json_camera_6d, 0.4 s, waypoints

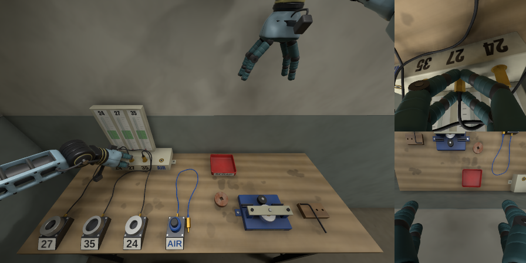R 199 -168 381, 0 76 65, -100 1 -1, 112, tips 19 -66 131, 19 66 131, -19 66 131, -19 -66 131. L -327 131 610, 17 29 94, -94 -22 24, 0, tips 18 6 131, 19 -7 130, -19 -11 131, -19 9 130. Base. Camera 579, 0 -76 -66
{"right": {"position": [0.199, -0.168, 0.381], "rotation": [0.012, 0.654, -0.756, -1.000, 0.008, -0.009], "gripper": 0.112, "thumb": [0.019, -0.066, 0.131], "index": [0.019, 0.066, 0.131], "middle": [-0.019, 0.066, 0.131], "ring": [-0.019, -0.066, 0.131]}, "left": {"position": [-0.327, 0.131, 0.610], "rotation": [-0.281, 0.931, -0.232, -0.944, -0.224, 0.243], "gripper": 0.000, "thumb": [0.018, 0.006, 0.131], "index": [0.019, -0.007, 0.130], "middle": [-0.019, -0.011, 0.131], "ring": [-0.019, 0.009, 0.130]}, "base": [0.000, 0.000, 0.000]}

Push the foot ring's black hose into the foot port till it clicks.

{"right": {"position": [0.198, -0.169, 0.381], "rotation": [0.012, 0.654, -0.757, -1.000, 0.008, -0.009], "gripper": 0.112, "thumb": [0.019, -0.066, 0.131], "index": [0.019, 0.066, 0.131], "middle": [-0.019, 0.066, 0.131], "ring": [-0.019, -0.066, 0.131]}, "left": {"position": [-0.326, 0.129, 0.609], "rotation": [-0.285, 0.926, -0.248, -0.943, -0.224, 0.247], "gripper": 0.000, "thumb": [0.018, 0.004, 0.130], "index": [0.019, -0.005, 0.128], "middle": [-0.019, -0.005, 0.129], "ring": [-0.019, 0.002, 0.129]}, "base": [0.000, 0.000, 0.000]}
